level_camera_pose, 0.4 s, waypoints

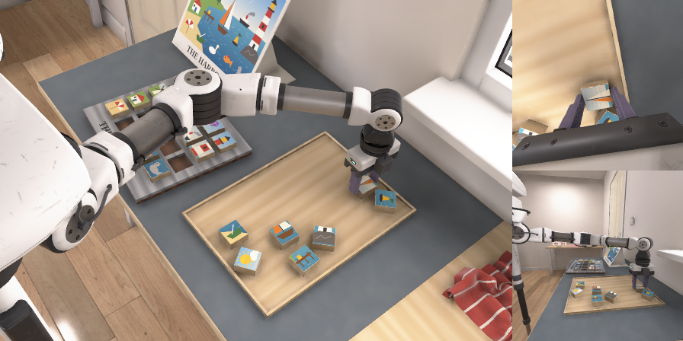R 266 952 773, -1 100 0, 83 1 56, 49. Base. Camera 982, 2 76 64, 100 -3 0
R567738443499600500583501556049 B500500500

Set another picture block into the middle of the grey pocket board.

R567737443499600500583501556034
